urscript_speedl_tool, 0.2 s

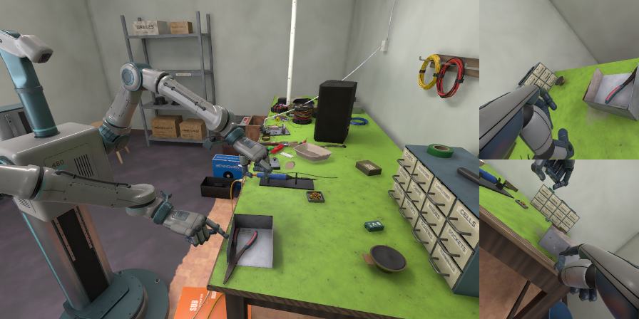R -110 521 515, 36 93 -9, 90 -37 -22, 0, tips 33 78 94, 29 110 116, 6 29 74, -8 26 69, -19 29 64. L 49 391 648, 22 97 -4, -77 20 61, 20, tips 16 -21 105, 17 -76 105, 6 -36 87, -9 -32 79, -18 -32 70. Camera 521, -1 44 90, 100 3 0

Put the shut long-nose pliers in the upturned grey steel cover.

speedl(in_tool([-0.003, 0.007, -0.002, 0.01, 0.00, 0.02]), a=5) # right
rq_move(255) # right
set_thumb([0.000, 0.000, 0.000]) # right
set_index([0.000, 0.000, 0.000]) # right
set_middle([0.000, 0.000, 0.000]) # right
set_ring([0.000, 0.000, 0.000]) # right
set_little([0.000, 0.000, 0.000]) # right
speedl(in_tool([-0.105, 0.045, -0.031, 0.28, -0.02, 0.10]), a=5) # left
rq_move(199) # left
set_thumb([0.000, 0.000, 0.000]) # left
set_index([0.000, 0.000, 0.000]) # left
set_middle([0.000, 0.000, 0.000]) # left
set_ring([0.000, 0.000, 0.000]) # left
set_little([0.000, 0.000, 0.000]) # left
